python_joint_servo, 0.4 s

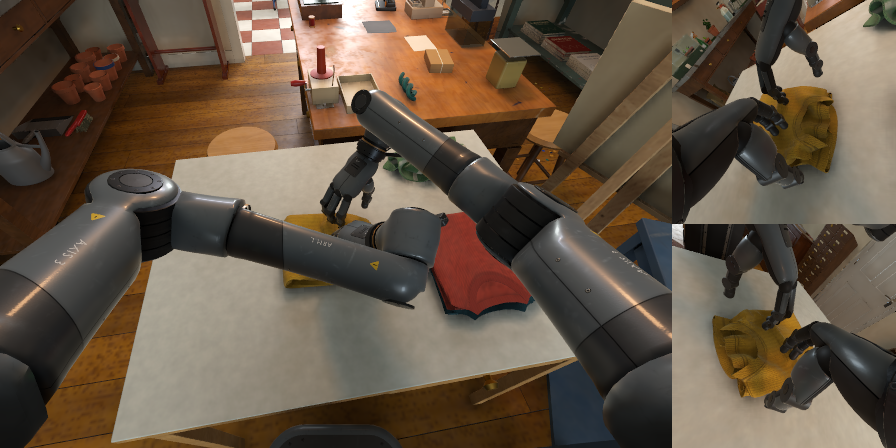R joints 64 18 -47 47 95 -95 -96, 594 -38 799, -3 2 -100, -66 75 3, 68, tips 17 4 124, 27 89 125, 6 89 124, -16 89 121. L joints 71 21 -90 105 47 -106 144, 467 -51 801, -2 -1 -100, -73 -68 2, 68, tips 17 -4 124, 27 -89 125, 6 -89 125, -16 -89 121. Torso joints 605. Base. Head 0 52. Camera 126 0 1353, 62 0 -79, 0 -100 0
right.servo_j([1.114, 0.311, -0.817, 0.827, 1.653, -1.659, -1.682])
right.gripper.move(0.068)
right.move_thumb(0.017, 0.004, 0.124)
right.move_index(0.027, 0.089, 0.125)
right.move_middle(0.006, 0.089, 0.124)
right.move_ring(-0.016, 0.089, 0.121)
left.servo_j([1.238, 0.365, -1.579, 1.835, 0.823, -1.847, 2.511])
left.gripper.move(0.068)
left.move_thumb(0.017, -0.004, 0.124)
left.move_index(0.027, -0.089, 0.125)
left.move_middle(0.006, -0.089, 0.125)
left.move_ring(-0.016, -0.089, 0.121)
torso.move(0.605)
base.move(0.000, 0.000, 0.000)
head.move(-0.001, 0.906)

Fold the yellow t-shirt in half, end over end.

right.servo_j([1.107, 0.335, -0.795, 0.871, 1.660, -1.648, -1.616])
right.move_index(0.028, 0.089, 0.125)
right.move_ring(-0.017, 0.089, 0.121)
left.servo_j([1.263, 0.431, -1.592, 1.928, 0.783, -1.781, 2.393])
left.move_index(0.028, -0.089, 0.125)
left.move_middle(0.006, -0.088, 0.125)
left.move_ring(-0.017, -0.089, 0.121)
head.move(0.001, 0.906)
